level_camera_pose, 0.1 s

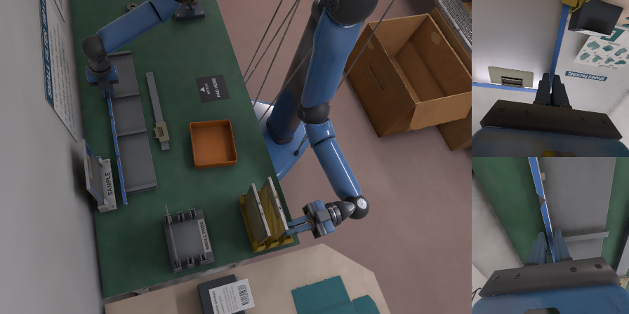R -345 1052 714, -5 100 -2, 96 6 26, 19. L 251 904 200, -95 -1 -32, 32 0 -95, 9. Base. Camera 1082, 11 90 41, 99 -12 0
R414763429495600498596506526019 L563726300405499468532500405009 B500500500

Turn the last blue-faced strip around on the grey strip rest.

R414763429495600498596505526001 L563730300405500467533500405000
